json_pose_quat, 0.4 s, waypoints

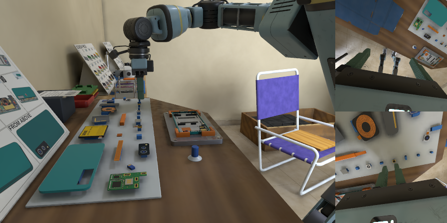R 484 -495 47, 0 0 -100, -25 -97 0, 20. L 500 72 284, 0 0 -100, 0 -100 0, 110. Base. Camera 669 261 226, -33 -90 -30, -94 35 -1
{"right": {"position": [0.484, -0.495, 0.047], "rotation": [0.002, -0.992, 0.128, 0.002], "gripper": 0.020}, "left": {"position": [0.500, 0.072, 0.284], "rotation": [0.000, 1.000, 0.000, 0.000], "gripper": 0.110}, "base": [0.000, 0.000, 0.000]}

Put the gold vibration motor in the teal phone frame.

{"right": {"position": [0.484, -0.507, 0.028], "rotation": [0.001, -0.992, 0.126, -0.001]}, "left": {"position": [0.500, 0.073, 0.284]}}
